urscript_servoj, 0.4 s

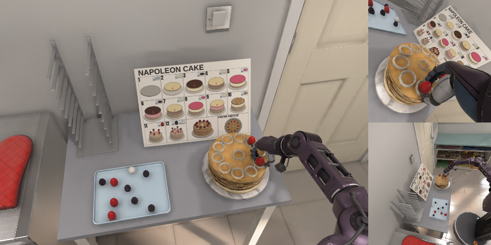R joints 97 59 -111 73 121 -46 -40, 572 -314 922, 0 0 -100, 75 66 0, 31, tips 13 18 104, 20 60 105, 6 61 106, -8 34 54, -18 34 48. Torso joints 631. Base. Camera 43 -89 1721, 65 3 -76, 3 -100 -1
servoj([1.6985, 1.0328, -1.9340, 1.2807, 2.1168, -0.8047, -0.7040])
rq_move(158)
set_thumb([0.013, 0.018, 0.104])
set_index([0.020, 0.060, 0.105])
set_middle([0.006, 0.061, 0.106])
set_ring([-0.008, 0.034, 0.054])
set_little([-0.018, 0.034, 0.048])
set_torso([0.631])
set_base([0.000, 0.000, 0.0000])

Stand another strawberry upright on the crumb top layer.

servoj([1.7837, 1.0348, -1.9297, 1.3524, 2.0542, -0.8519, -0.5830])
rq_move(144)
set_thumb([0.013, 0.016, 0.104])
set_index([0.020, 0.064, 0.105])
set_middle([0.006, 0.063, 0.105])
set_ring([-0.008, 0.034, 0.055])
set_little([-0.018, 0.033, 0.050])
set_base([0.000, 0.000, 0.0001])
